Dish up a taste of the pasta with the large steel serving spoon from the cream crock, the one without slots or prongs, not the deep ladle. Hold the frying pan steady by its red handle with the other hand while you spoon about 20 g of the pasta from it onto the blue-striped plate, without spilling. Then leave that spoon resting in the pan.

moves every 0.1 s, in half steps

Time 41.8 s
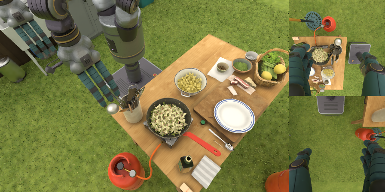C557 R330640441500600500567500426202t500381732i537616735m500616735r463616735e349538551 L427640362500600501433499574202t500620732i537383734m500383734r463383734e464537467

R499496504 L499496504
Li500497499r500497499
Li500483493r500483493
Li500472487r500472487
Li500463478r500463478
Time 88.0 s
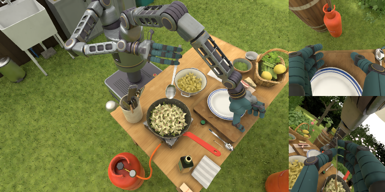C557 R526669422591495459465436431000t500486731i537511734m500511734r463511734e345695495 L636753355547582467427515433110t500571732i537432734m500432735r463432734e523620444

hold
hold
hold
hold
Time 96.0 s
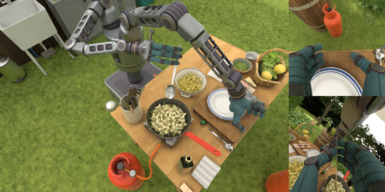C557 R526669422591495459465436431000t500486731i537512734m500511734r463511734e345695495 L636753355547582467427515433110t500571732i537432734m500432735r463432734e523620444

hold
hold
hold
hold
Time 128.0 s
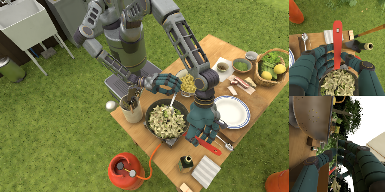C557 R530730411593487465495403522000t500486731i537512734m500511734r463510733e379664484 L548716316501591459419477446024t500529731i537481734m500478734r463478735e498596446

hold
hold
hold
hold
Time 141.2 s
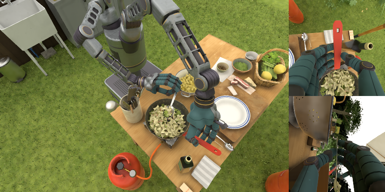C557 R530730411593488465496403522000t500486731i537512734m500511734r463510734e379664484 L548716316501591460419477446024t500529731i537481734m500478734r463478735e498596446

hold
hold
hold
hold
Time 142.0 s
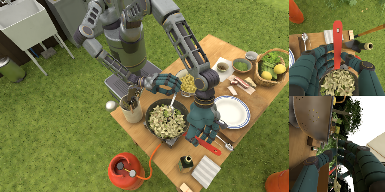C557 R530730411593488465496403522000t500486731i537512734m500511734r463510734e379664484 L548716316501591460419477446024t500529731i537481734m500478734r463478735e498596446

hold
hold
hold
hold
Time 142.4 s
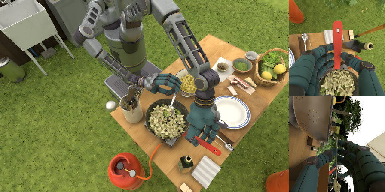C557 R530730411593488465496403522000t500486731i537512734m500511734r463510734e379664484 L548716316501591460419477446024t500529731i537481734m500478734r463478735e498596446

hold
hold
hold
Rr500491497
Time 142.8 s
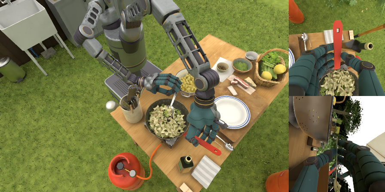C557 R530730411593488465496403522000t500486731i537512734m500511734r463510734e379664484 L548716316501591460419477446024t500529731i537481734m500478734r463478735e498596446

hold
hold
hold
hold
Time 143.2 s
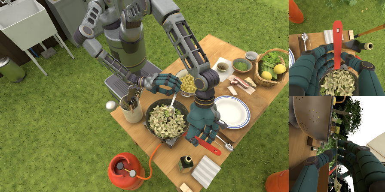C557 R530730411593488465496403522000t500486731i537511733m500511734r463511734e379664484 L548716316501591460419477446024t500529731i537481734m500478734r463478735e498596446

hold
hold
hold
hold
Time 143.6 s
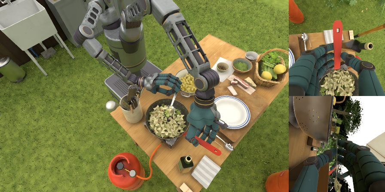C557 R530730411593488465496403522000t500486731i537511733m500511734r463511734e379664484 L548716316501591460419477446024t500529731i537481734m500478734r463478735e498596446

hold
hold
hold
hold
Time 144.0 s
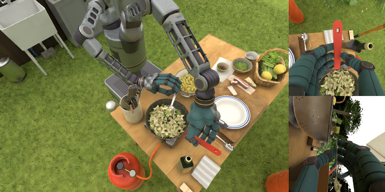C557 R530730411593488465496403522000t500486731i537511733m500511734r463511734e379664484 L548716316501591460419477446024t500529731i537481734m500478734r463478735e498596446

hold
hold
hold
hold
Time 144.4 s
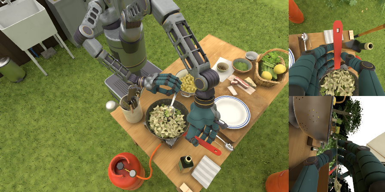C557 R530730411593488465496403522000t500486731i537511733m500511734r463511734e379664484 L548716316501591460419477446024t500529731i537481734m500478734r463478735e498596446

hold
hold
Ri500484494r500490496
Lr500515495
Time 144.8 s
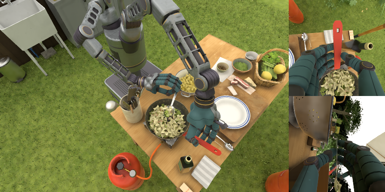C557 R530730411593488465496403522000t500486731i537511734m500511734r463511734e379664484 L548716316501591460419477446024t500529731i537481734m500478734r463478735e498596446

hold
hold
hold
hold
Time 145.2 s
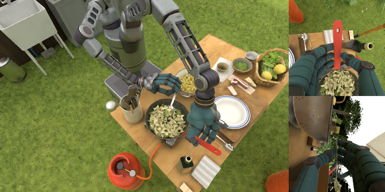C557 R530730411593488465496403522000t500486731i537511734m500511734r463511734e379664484 L548716316501591460419477446024t500529731i537481734m500478734r463478735e498596446

hold
hold
hold
hold
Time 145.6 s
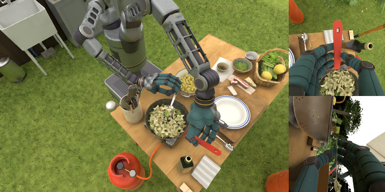C557 R530730411593488465496403522000t500486731i537511734m500511734r463511734e379664484 L548716316501591460419477446024t500529731i537481734m500478734r463478735e498596446

hold
hold
hold
hold
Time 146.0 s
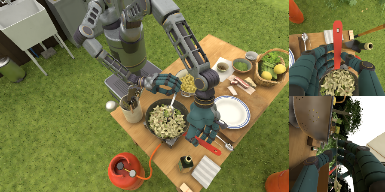C557 R530730411593488465496403522000t500486731i537511734m500511734r463511734e379664484 L548716316501591460419477446024t500529731i537481734m500478734r463478735e498596446

hold
hold
hold
hold
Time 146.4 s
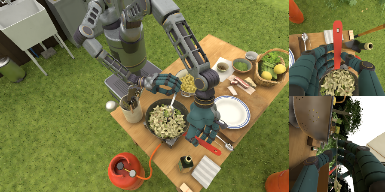C557 R530730411593488465496403522000t500486731i537511734m500511734r463511734e379664484 L548716316501591460419477446024t500529731i537481734m500478734r463478735e498596446

hold
hold
hold
hold
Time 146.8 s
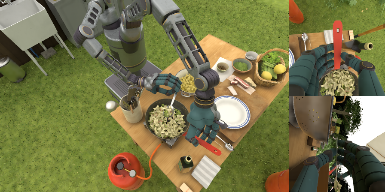C557 R530730411593488465496403522000t500486731i537511734m500511734r463511734e379664484 L548716316501591460419477446024t500529731i537481734m500478734r463478735e498596446

hold
hold
Re498516499
Re479532501
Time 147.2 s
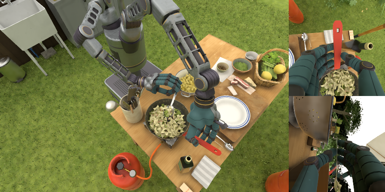C557 R530730411593488465496403522000t500486731i537511734m500511734r463511734e379664484 L548716316501591460419477446024t500529731i537481734m500478734r463478735e498596446

Re466550502
R499500504e461558505
Re462562506
Re463564509
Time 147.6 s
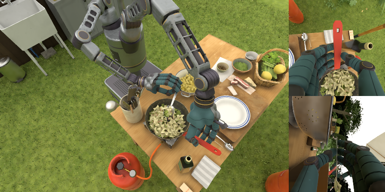C557 R530731411593488465496403522000t500486731i537511734m500511734r463511734e370674485 L548716317501591460419477446024t500529731i537481734m500478734r463478735e498597446

R498494503e467568510
Re470564512
Re477564513
Re482564514
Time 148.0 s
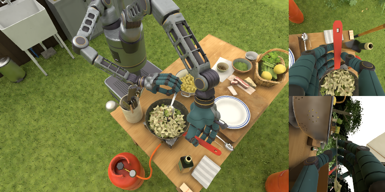C557 R530730411593488465496403522000t500486731i537511734m500511734r463511734e362687487 L548716316501591460419477446024t500529731i537481734m500478734r463478735e499596446

R501492506e483562515
R507480508500500500500e490540510
R514462511503500502500e499510502
R523448516505500504500
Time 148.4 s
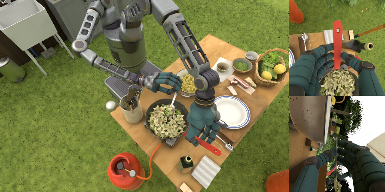C557 R531727411593489465497402521000t500486731i537511734m500511734r463511734e358695490 L548716316501591460419477446024t500529731i537481734m500478734r463478735e499597446

R528444516505500504500
R533446520505498504500
R540450521505496504500
R549458525503494502500
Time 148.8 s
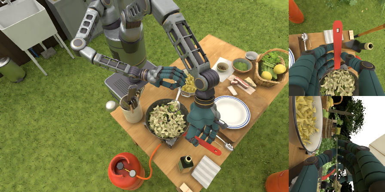C557 R538717414593494465499401516000t500486731i537511734m500511734r463511734e359691489 L548716316501591460419477446024t500529731i537481734m500478734r463478735e499596446

R561470529503492502500
R571478532502488501500
R577486534502486501500e579456480
R582492538502484501500e586456483
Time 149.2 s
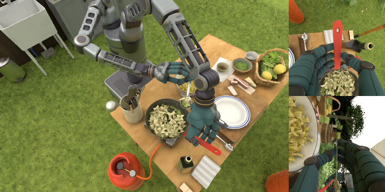C557 R552713420596495473499401514000t500486731i537511734m500511734r463511734e371682485 L548716316501591459419477446024t500529731i537481734m500478734r463478735e498596446

R586496539502484501500i500484493m500485493r500489495
R588492537502484501500
R588496537502484504500
R588494537500486503500
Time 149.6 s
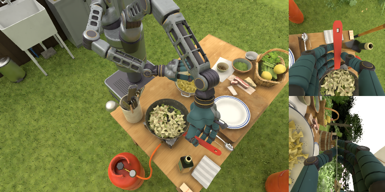C557 R571713428599496485498401511000t500486731i537511734m500511734r463510734e391672483 L548716316501591459419477446024t500529731i537481734m500478734r463478735e498596446

R588494537500486503500
R588496537502486504500e611488510
R586494536503484502500e613494517
R586496536502486501500e613498524
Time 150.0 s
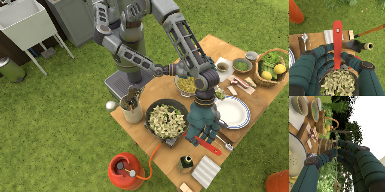C557 R589713435600498498498400508000t500486731i537511734m500511734r463510734e413667485 L548716317501591459419477446024t500529731i537481734m500478734r463478735e498596446

R582496535502488501500e610504527
R575498530506490502500e601514530
R559498522512492501500
R543498513516496502500
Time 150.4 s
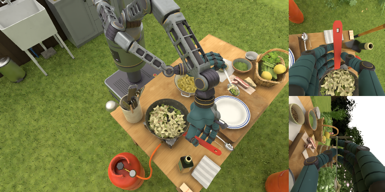C557 R605712441600498509498400503000t500486731i537511734m500511734r463510734e433667491 L548716317501591459419477446024t500529731i537482734m500478734r463478735e498595446

R527504508520500503500e537528514
R514502501524504501500e518530506
R505502496529506502500e508528503 Le501514496
R503498492529504502500e506526502 Le502506494
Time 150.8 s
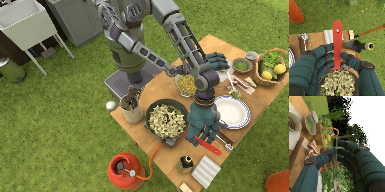C557 R609714441600498508500401484000t500486731i537511734m500511734r463510734e437671492 L548716317501591460419477446024t500529731i537481734m500478734r463478735e498597446

R502498491529504502500e508526503
R500500487527506501500e509520505
R501498483527508501500e509514505
R500490480528508499500
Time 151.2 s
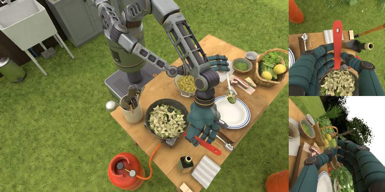C557 R609714438600498504500407464000t500486731i537511734m500511734r463510734e436673492 L548716316501591460419477446024t500529731i537482734m500478734r463478735e498596446

R498496483528508499500
R499492482527508498500
R499488479527508498500
R497482475526508495500
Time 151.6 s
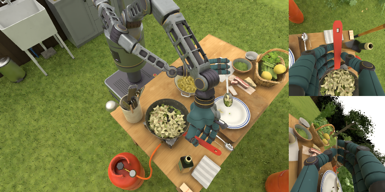C557 R609714433600497499497415447000t500486731i537511734m500511734r463511734e436673492 L548716316501591460419477446024t500529731i537481734m500478734r463478735e498596446

R495476471526510492500
R491470465527512488500
R491466463525514487500
R491466463524514486500
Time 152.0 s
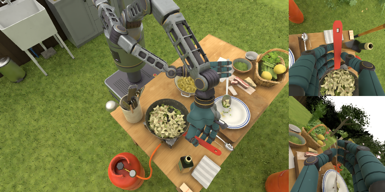C557 R608708425599491490486430429000t500486731i537511734m500511734r463511734e435675492 L548716316501591460419477446024t500529731i537481734m500478734r463478735e498596446

R491466463524514486500
R489468461527512485500
R487468462527512485500
R483474459525514484500e509518505
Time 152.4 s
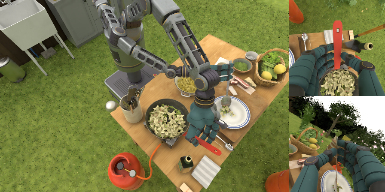C557 R606702415597485479474447419000t500486731i537511734m500511734r463511734e433678491 L548716316501591460419477446024t500529731i537481734m500478734r463478735e498596446

R480478457525514484500e514512505
R479480456525514484500e515504507
R480480454524514486500e514502508
R480478457524514486500e515502507
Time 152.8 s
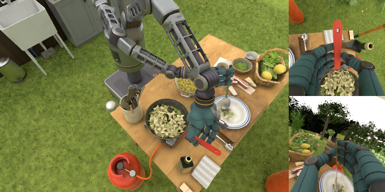C557 R602698405592479467462467414000t500486731i537511734m500511734r463511734e433678491 L548716316501591460419477446024t500529731i537481734m500478734r463478735e498596446

R482472464521512486500e514504505
R484458478511510486500e512504504
R488450493503506487500
R492452504497502490500
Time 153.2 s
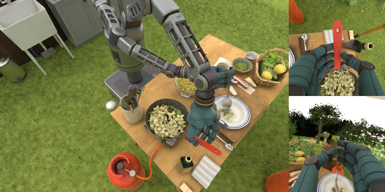C557 R598691398587474459454480414000t500486731i537511734m500511734r463511734e432677491 L548716316501591460419477446024t500529731i537481734m500478734r463478735e498596446

R494464508495500494500
hold
hold
hold
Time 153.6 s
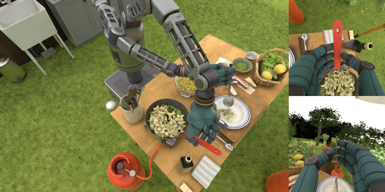C557 R598687399587471460453479414000t500486731i537511734m500511734r463511734e432677491 L548716316501591460419477446024t500529731i537481734m500478734r463478735e498596446

hold
R501494506501500498500
hold
R499496504 Li500515494r500516494
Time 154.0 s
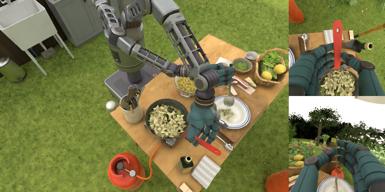C557 R598687399587471459453480414000t500486731i537511734m500511734r463511734e432677491 L548716316501591460419477446024t500529731i537481734m500478734r463478735e498596446

hold
hold
hold
hold
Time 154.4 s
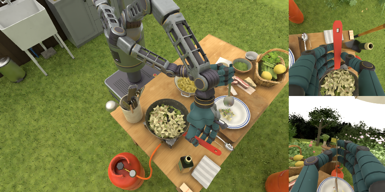C557 R598687399587471459453480414000t500486731i537511734m500511734r463511734e432677491 L548716316501591459419477446024t500529731i537481734m500478734r463478735e498596446

hold
hold
hold
hold
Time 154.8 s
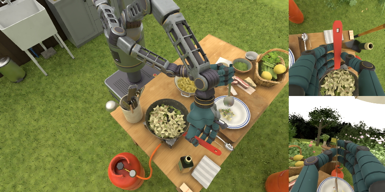C557 R598687399587471459453480414000t500486731i537511734m500511734r463511734e432677491 L548716316501591459419477446024t500529731i537481734m500478734r463478735e498596446

hold
hold
hold
hold
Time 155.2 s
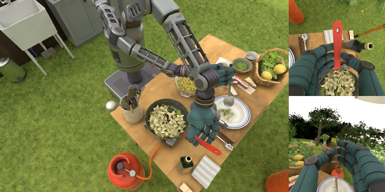C557 R598687399587471459453480414000t500486731i537511734m500511734r463511734e432677491 L548716316501591459419477446024t500529731i537481734m500478734r463478735e498596446

hold
hold
hold
hold
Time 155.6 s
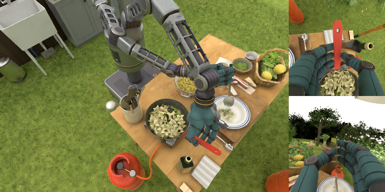C557 R598687399587471459453480414000t500486731i537511734m500511734r463511734e432677491 L548716316501591459419477446024t500529731i537481734m500478734r463478735e498596446

hold
hold
hold
hold
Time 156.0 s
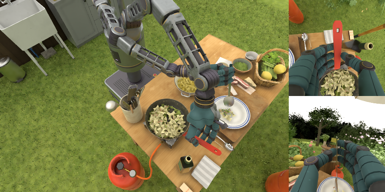C557 R598687399587471459453480414000t500486731i537511734m500511734r463511734e432677491 L548716316501591459419477446024t500529731i537481734m500478734r463478735e498596446

hold
hold
hold
hold
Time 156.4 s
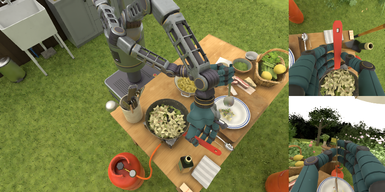C557 R598687399587471459453480414000t500486731i537511734m500511734r463511734e432677491 L548716316501591459419477446024t500529731i537481734m500478734r463478735e498596446

hold
hold
hold
hold
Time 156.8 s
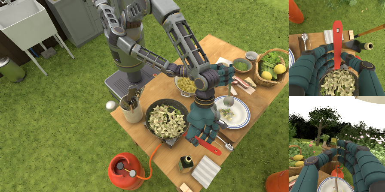C557 R598687399587471459453480414000t500486731i537511734m500511734r463511734e432677491 L548716316501591459419477446024t500529731i537481734m500478734r463478735e498596446

hold
hold
hold
hold
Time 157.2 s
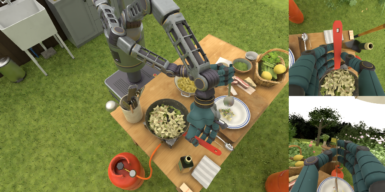C557 R598687399587471459453480414000t500486731i537511734m500511734r463511734e432677491 L548716316501591459419477446024t500529731i537481734m500478734r463478735e498596446

hold
hold
hold
hold
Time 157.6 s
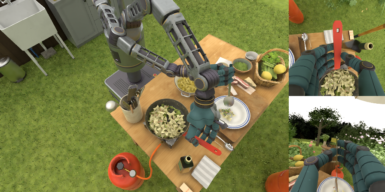C557 R598687399587471459453480414000t500486731i537511734m500511734r463511734e432677491 L548716316501591459419477446024t500529731i537481734m500478734r463478735e498596446

hold
hold
hold
hold
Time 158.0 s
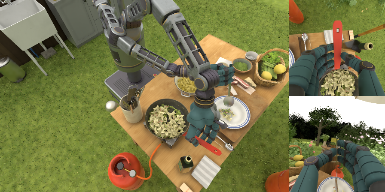C557 R598687399587471459453480414000t500486731i537511734m500511734r463511734e432677491 L548716316501591459419477446024t500529731i537481734m500478734r463478735e498596446

hold
hold
hold
hold
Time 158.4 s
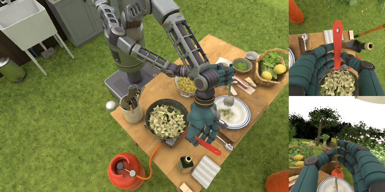C557 R598687399587471459453480414000t500486731i537511734m500511734r463511734e432677491 L548716316501591459419477446024t500529731i537481734m500478734r463478735e498596446

hold
hold
hold
hold
